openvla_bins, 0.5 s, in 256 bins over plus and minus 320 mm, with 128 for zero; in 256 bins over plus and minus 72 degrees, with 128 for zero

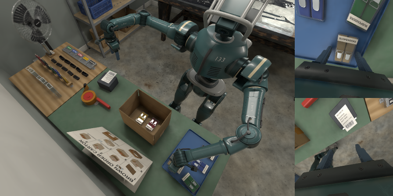R -222 -297 1005, 3 52 85, -58 -69 44, 71. L 165 395 865, 3 53 85, -65 66 -38, 73. Base. Camera 1830, -3 -52 -85

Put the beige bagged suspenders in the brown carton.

128 128 128 128 128 128 164 128 128 128 128 128 128 126 128 128 128
